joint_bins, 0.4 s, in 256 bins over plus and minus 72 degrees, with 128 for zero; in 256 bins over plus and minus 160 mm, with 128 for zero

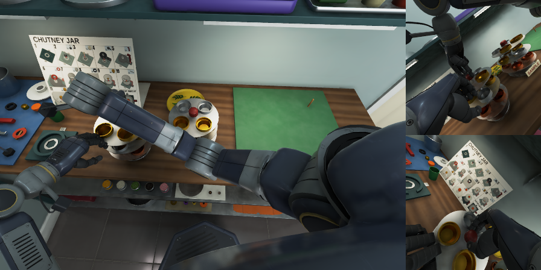R joints -28 51 -21 74 -10 -96 44, 543 97 190, 0 0 -100, 100 -4 0, 22, tips 11 28 124, 23 65 125, 4 65 125, -10 40 59, -21 40 54. L joints 86 11 -68 111 65 -73 -52, 460 170 154, 36 -34 -87, -63 60 -50, 23, tips 15 -27 125, 21 -66 125, 4 -64 124, -12 -67 122, -28 -69 109. Torso joints 648. Base. Head -22 57. Camera 96 -23 656, 50 -21 -84, -38 -92 0

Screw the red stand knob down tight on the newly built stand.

125 130 128 124 122 124 139 19 129 128 128 128 128 128 128 128 128 128 129 127 128 129 127 128 128 128 128 128 128 128 74 128 128 128 128 128 128 128 127 128 128 128 128 128 128 128 128 128 128 128 128 128
